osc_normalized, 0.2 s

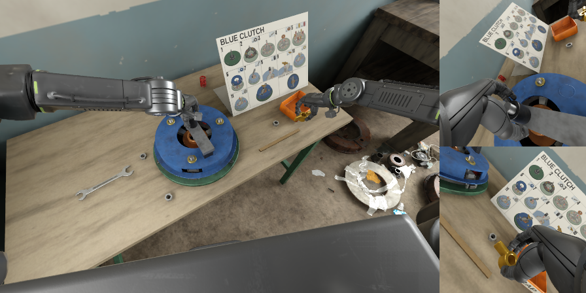R 541 -395 909, 0 0 -100, 87 50 0, 23, tips 12 19 104, 20 53 105, 5 56 105, -8 35 47, -18 35 43. L 523 15 987, 0 0 -100, -92 38 0, 50, tips 13 -8 105, 20 -70 105, 5 -71 106, -8 -34 55, -18 -33 50. Base. Camera 122 -13 1455, 52 -8 -85, -16 -99 0

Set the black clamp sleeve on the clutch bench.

[0.013, -0.262, -0.105, 0.012, 0.005, -0.094, 0.79, 0.000, 0.000, 0.000, 0.000, 0.000, 0.000, 0.000, 0.000, 0.000, 0.000, 0.000, 0.000, 0.000, 0.000, 0.000, 0.000, 0.000, 0.000, 0.000, 0.000, 0.000, -0.24, 0.000, 0.000, 0.000, 0.000, 0.000, 0.000, 0.000, 0.000, 0.000, 0.000, 0.000, 0.000, 0.000, 0.000, 0.000, 0.000, 0.000, 0.000]
